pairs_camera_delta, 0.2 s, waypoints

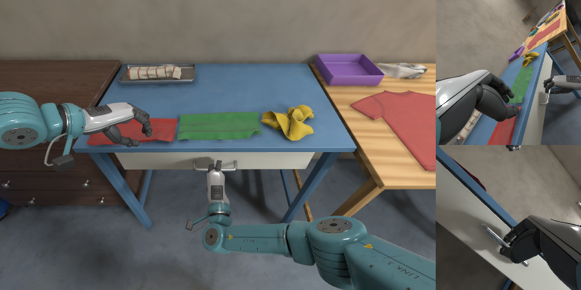R -11 83 682, 1 -32 95, 0 -95 -32, 2, tips 16 39 123, 22 55 125, 2 55 125. L -190 -20 500, 24 44 87, -66 72 -18, 20, tips 15 -29 124, 21 -64 125, 4 -64 125. Base. Head 0 49. Camera 1269, 0 -66 -75

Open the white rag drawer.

R: position x=-1 y=+2 z=-4 rotation rx=+0.1 ry=-0.1 rz=+0.1 grip=-2 thumb thumb_x=+4 thumb_y=+32 thumb_z=-18 index index_x=-3 index_y=-24 index_z=-13 middle middle_x=+3 middle_y=-14 middle_z=-7 | L: position x=+0 y=+0 z=-1 rotation rx=+0.1 ry=+0.0 rz=+0.0 grip=+1 thumb thumb_x=+0 thumb_y=+0 thumb_z=+0 index index_x=+0 index_y=+0 index_z=+0 middle middle_x=+0 middle_y=+0 middle_z=+0 | base forward=+0 left=+0 turn_left=+0.0
